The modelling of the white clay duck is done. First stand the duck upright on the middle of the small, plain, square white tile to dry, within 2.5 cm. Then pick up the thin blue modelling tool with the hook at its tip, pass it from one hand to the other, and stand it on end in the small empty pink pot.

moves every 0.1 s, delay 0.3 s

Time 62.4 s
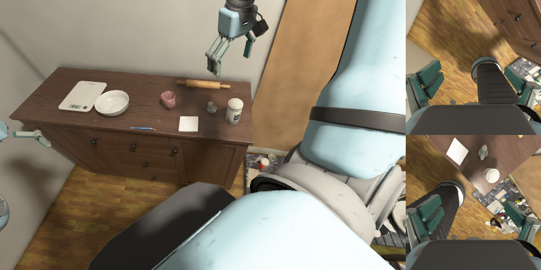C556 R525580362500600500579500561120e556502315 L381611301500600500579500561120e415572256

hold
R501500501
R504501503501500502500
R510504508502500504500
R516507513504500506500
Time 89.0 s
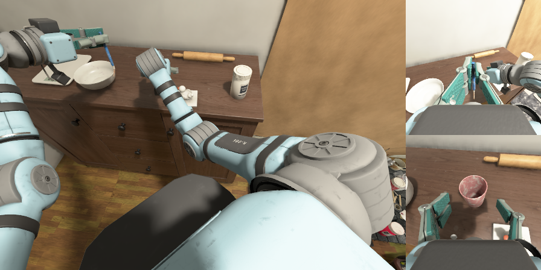C556 R464607392489563577599506510095e504599306 L436562364546530584588499452005e433570266

hold
R499503504
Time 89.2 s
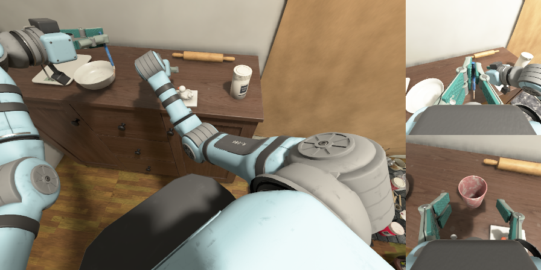C556 R464607392490561578599501512095e503600306 L436562364546529584588499452005e433570266

R499507510
R498512518
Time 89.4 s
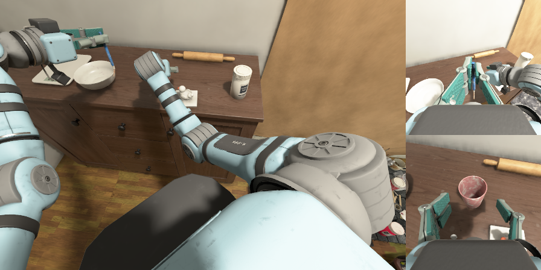C556 R464607392491561578599500512095e503599306 L436562364546529584588499452005e433570266

R497516523501499500500 L501500500
R497517523
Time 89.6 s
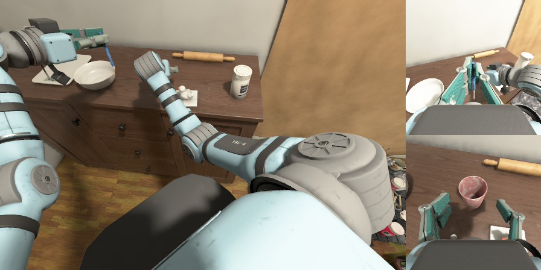C556 R464608393491561578599500511095e503599306 L436562364546529584588499452005e433570266

R498515519
R499510512
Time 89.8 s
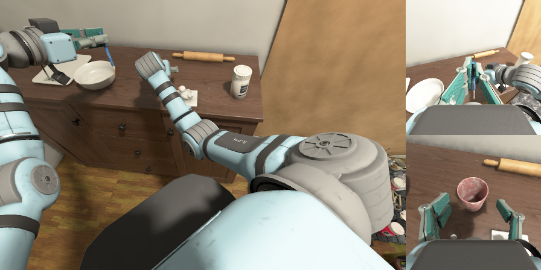C556 R464610397491561578599500511095e504597308 L436562364546529584588499452005e433570266

R500505507
hold
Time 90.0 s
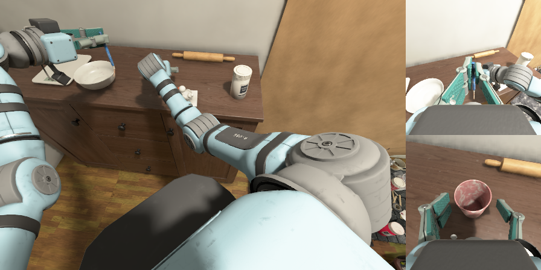C556 R463614402491561579599500511095e504595311 L437562364546530584588499452005e433570266

hold
hold
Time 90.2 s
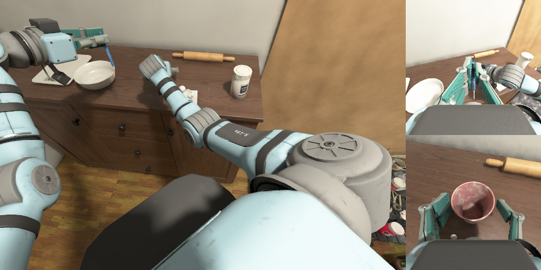C556 R463617405491561579599500512095e504592313 L437562364546530584588499452005e433570266

R500500500500500500460
R500500500500500500460
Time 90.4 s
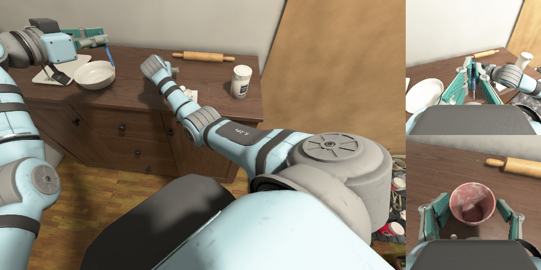C556 R463617406491561579599500512095e504592313 L437562364546529584588499452005e433570266

R500500500500500500460
R500500500500500500464
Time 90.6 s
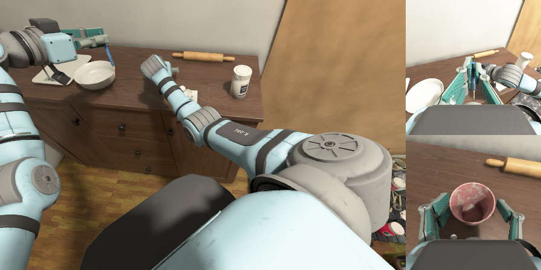C556 R463617406490561579599500512095e504592313 L437562364546529584588499452005e433570266

hold
hold
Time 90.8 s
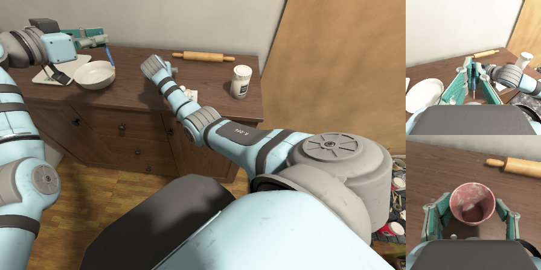C556 R463617406490561579599500512078e504592313 L437562364546529584588499452005e433570266

hold
hold
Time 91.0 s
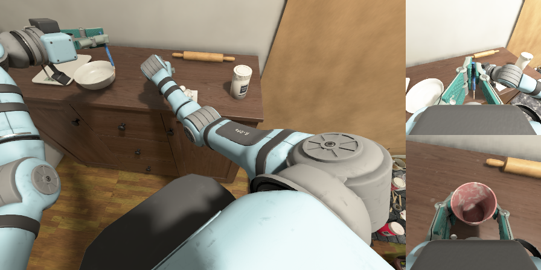C556 R463617406490561579599500512062e504592313 L437562364546529584588499452005e433570266

R500494499
R499488498
R498482494499498500500
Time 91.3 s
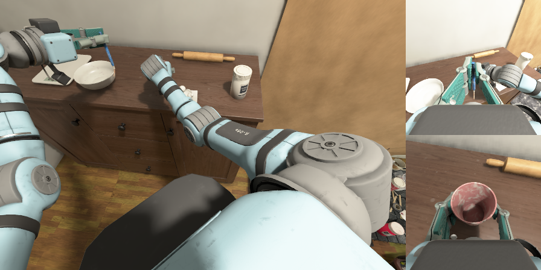C556 R463617406490561579599500512061e504592313 L437562364546529584588499452005e433570266

R498479487499496500500
R496484474498492500500
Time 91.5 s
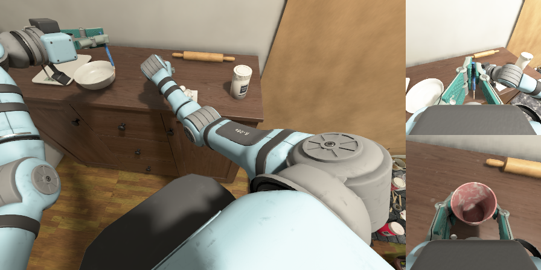C556 R463616406490561579599500512061e504592313 L437562364546529584588499452005e433570266

R492493461497487499500
R486499450496482499500
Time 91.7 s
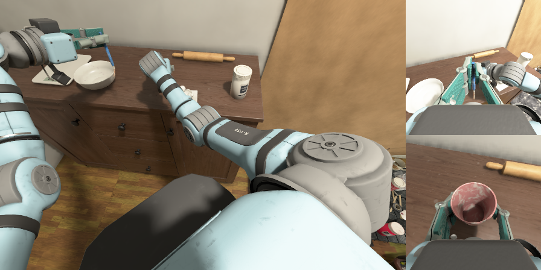C556 R462613405489561578599500513061e504592313 L437562364546529584588499452005e433570266

R480502444496478499500
R472501446498474499500
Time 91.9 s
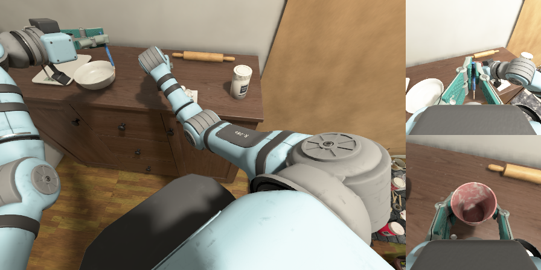C556 R462609400485562577598501519061e505595311 L437562364546530584588499452005e433570266

R465498451499471500500
R460495460501470501500
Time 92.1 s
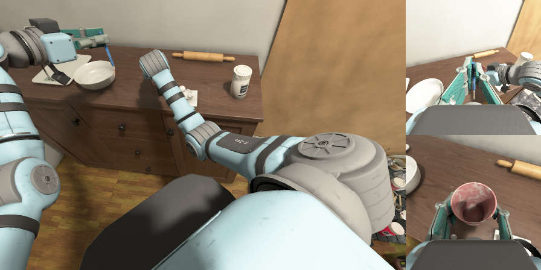C556 R459608389475563573595501531061e505601306 L437562364546530584588499452005e433570266

R461492469502473503500
R469493480502479503500
